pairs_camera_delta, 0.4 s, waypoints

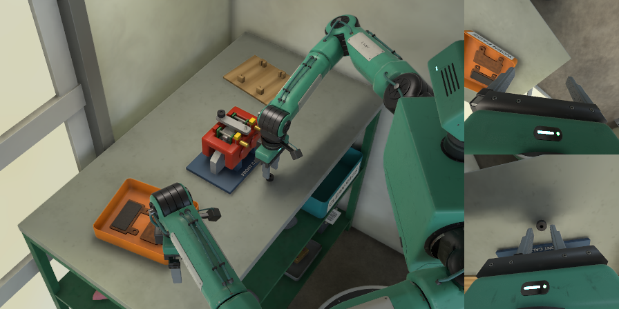R 115 46 1794, 0 66 75, -58 61 -54, 36. L -128 242 1411, 0 67 74, 3 74 -67, 110. Base. Camera 1415, 0 -67 -74

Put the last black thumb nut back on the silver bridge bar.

R: position x=+0 y=+22 z=+25 | L: position x=+0 y=+0 z=+0 rotation rx=+0.1 ry=+0.0 rz=+0.0 | base forward=+0 left=+0 turn_left=+0.0
